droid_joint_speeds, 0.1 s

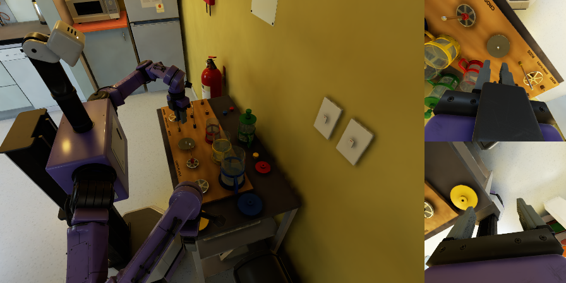R joints 150 106 47 136 35 144 0, 329 -371 117, 0 0 -100, -35 -94 0, 81. L joints 97 45 106 119 -26 -133 -21, 395 127 191, 1 -1 -100, -56 83 -1, 22. Torso joints 665. Base. Camera 321 -675 818, 19 69 -70, 96 -29 -3

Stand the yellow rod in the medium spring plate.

[0.00, 0.00, 0.00, 0.00, 0.00, 0.00, 0.00, 0.14, 0.10, 0.72, -0.06, 0.21, 0.09, -0.05, 0.26, 0.77, 0.001, 0.000, 0.000, 0.00]
